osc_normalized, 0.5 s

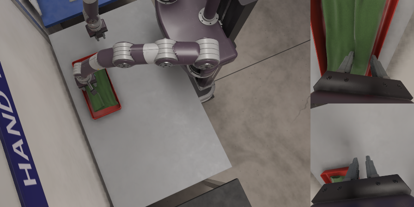R 425 -224 76, 1 0 -100, -100 0 -1, 24. L 578 -10 32, 8 0 -100, 100 0 8, 51. Base. Camera 402 517 1462, -7 -21 -98, -92 39 -1

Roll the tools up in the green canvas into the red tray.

[0.308, 0.428, -0.032, 0.000, 0.000, 0.000, 0.50, -0.264, 0.343, 0.198, 0.007, 0.093, 0.000, 0.41, 0.000, 0.000, 0.000]
